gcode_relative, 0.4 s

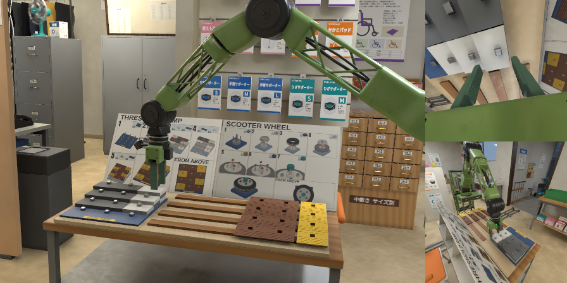R 982 -172 70, 0 0 -100, 1 -100 0, 60. Base. Camera 491 1097 478, 23 -95 -19, -97 -24 3

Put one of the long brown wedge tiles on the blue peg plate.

G91 G1 X-58.3 Y-9.5 Z21.7 A-1.4 B-0.2 C0.0 S65.9
